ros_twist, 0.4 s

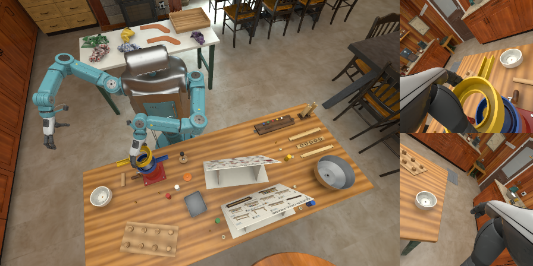R 328 -539 338, 0 0 -100, 97 -25 0, 96, tips 15 -27 114, 21 121 115, 4 122 116. L 466 -94 310, 0 0 -100, -93 37 0, 96, tips 15 19 119, 21 -113 121, 4 -109 124. Base. Camera 875 220 1233, -49 2 -87, 7 100 -2

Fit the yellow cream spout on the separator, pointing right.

right_twist: {linear: {x: 0.000, y: 0.000, z: 0.000}, angular: {x: 0.00, y: 0.00, z: 0.00}}
right_gripper: {position: 0.096}
right_thumb: {thumb_x: 0.000, thumb_y: 0.000, thumb_z: 0.000}
right_index: {index_x: 0.000, index_y: 0.000, index_z: 0.000}
right_middle: {middle_x: 0.000, middle_y: 0.000, middle_z: 0.000}
left_twist: {linear: {x: 0.000, y: 0.005, z: -0.083}, angular: {x: 0.00, y: 0.00, z: 0.00}}
left_gripper: {position: 0.096}
left_thumb: {thumb_x: 0.003, thumb_y: 0.002, thumb_z: 0.000}
left_index: {index_x: 0.000, index_y: 0.000, index_z: 0.000}
left_middle: {middle_x: 0.000, middle_y: 0.000, middle_z: 0.000}
cmd_vel: {linear: {x: 0.000, y: -0.001}, angular: {z: 0.000}}
